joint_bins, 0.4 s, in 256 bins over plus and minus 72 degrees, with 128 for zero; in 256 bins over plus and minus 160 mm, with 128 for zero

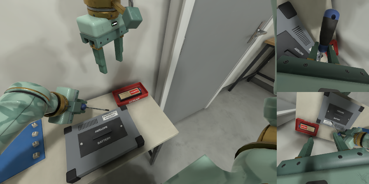R joints 146 26 -113 101 156 -96 62, 455 -94 326, 7 3 -100, -54 84 -1, 60. L joints 61 26 -53 119 81 -111 -20, 505 47 133, 44 -34 -84, 68 -49 55, 26. Torso joints 269. Base. Camera 166 -36 504, 61 -31 -73, -45 -89 0

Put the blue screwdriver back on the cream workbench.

128 128 128 128 128 128 128 140 154 114 106 83 173 102 186 0 128 128 128 128
